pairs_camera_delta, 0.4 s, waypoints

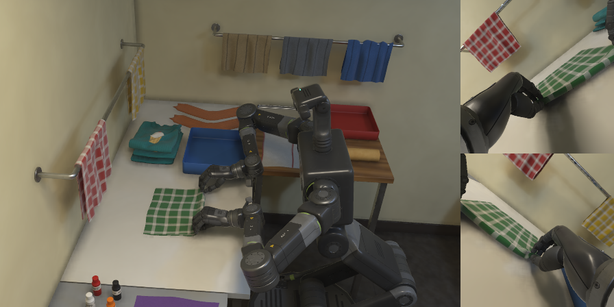R -104 144 1983, -60 69 39, -79 -47 -39, 1, tips 16 39 124, 21 54 126, 4 54 126, -13 51 121, -28 51 109. L -115 266 1798, -60 60 52, 78 59 21, 0, tips 16 -39 124, 21 -54 125, 4 -53 126, -12 -51 121, -29 -51 110. Base. Camera 1246, 4 -83 -55

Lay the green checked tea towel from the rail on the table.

R: position x=+3 y=-1 z=-1 rotation rx=+0.6 ry=+3.1 rz=-4.7 grip=+32 thumb thumb_x=-1 thumb_y=-16 thumb_z=+1 index index_x=-1 index_y=+16 index_z=+0 middle middle_x=+0 middle_y=+16 middle_z=+0 ring ring_x=+0 ring_y=+18 ring_z=+0 little little_x=+0 little_y=+21 little_z=+0 | L: position x=+3 y=-2 z=-2 rotation rx=-1.2 ry=+3.3 rz=-5.2 grip=+33 thumb thumb_x=-1 thumb_y=+16 thumb_z=+1 index index_x=+0 index_y=-17 index_z=+0 middle middle_x=+0 middle_y=-18 middle_z=+0 ring ring_x=+0 ring_y=-18 ring_z=+0 little little_x=+1 little_y=-22 little_z=-1 | base forward=+0 left=+0 turn_left=+0.0
